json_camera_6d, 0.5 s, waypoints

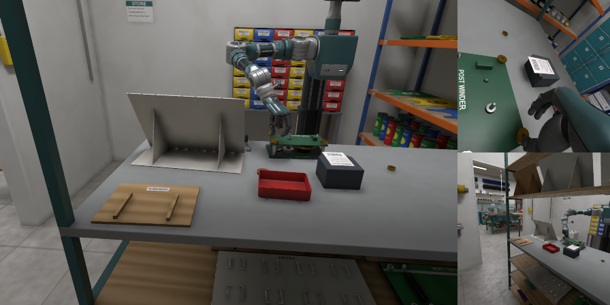R 200 -83 1080, -3 92 38, 69 29 -66, 35, tips 14 22 124, 23 71 125, 7 72 126, -10 40 66, -22 39 60. Base. Camera 455, 2 -92 -39
{"arm": {"position": [0.200, -0.083, 1.080], "rotation": [0.724, -0.245, 0.645, 0.689, 0.293, -0.663], "gripper": 0.035, "thumb": [0.014, 0.022, 0.124], "index": [0.023, 0.071, 0.125], "middle": [0.007, 0.072, 0.126], "ring": [-0.010, 0.040, 0.066], "little": [-0.022, 0.039, 0.060]}, "base": [0.000, 0.000, 0.000]}

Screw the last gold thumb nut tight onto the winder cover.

{"arm": {"position": [0.288, -0.076, 1.061], "rotation": [-0.193, -0.383, 0.904, 0.981, -0.052, 0.187], "gripper": 0.035, "thumb": [0.015, 0.022, 0.124], "index": [0.023, 0.071, 0.125], "middle": [0.007, 0.071, 0.125], "ring": [-0.010, 0.040, 0.065], "little": [-0.021, 0.039, 0.060]}, "base": [0.000, 0.000, 0.000]}
